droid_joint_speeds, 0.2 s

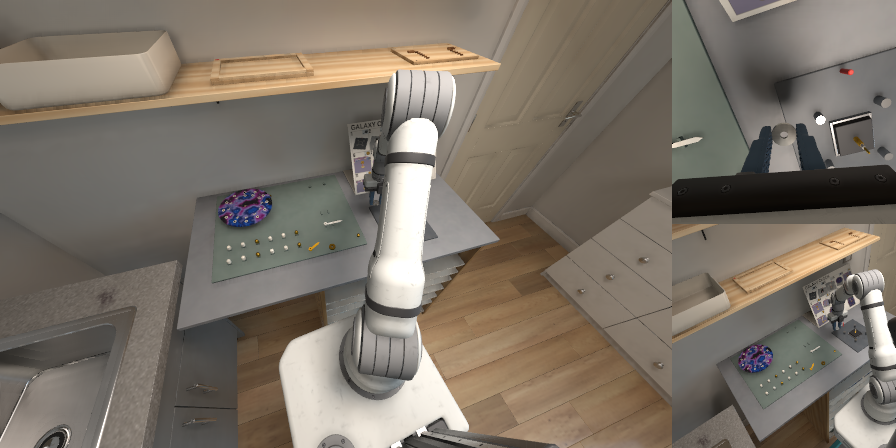R joints 29 35 102 0 43 -13, 536 -259 86, 1 0 -100, -27 -96 0, 27. Torso joints 578. Base. Head -21 50. Camera -5 122 705, 60 -23 -76, -36 -93 0

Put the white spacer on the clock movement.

[0.44, -0.05, 0.09, 0.04, -0.06, -0.84, 1.00, 0.000, 0.000, 0.000, 0.00, 0.00, 0.00]
